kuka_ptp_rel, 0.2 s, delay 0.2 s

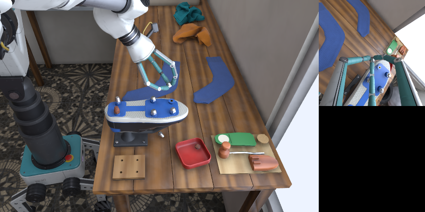R joints -23 134 28 123 -96 48 -28, 554 -236 189, 54 -4 -84, 8 -99 10, 11, tips 0 -11 198, 10 6 199, -11 7 199. Torso joints 275. Base. Camera 386 -862 710, 16 70 -70, 98 -20 1

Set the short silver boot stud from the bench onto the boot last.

PTP_REL {A1 -3.07, A2 -1.05, A3 2.33, A4 -6.90, A5 8.88, A6 6.65, A7 -26.13}
GRIP(9.8)
SET_index({index_x -1.0, index_y -0.5, index_z 0.0})
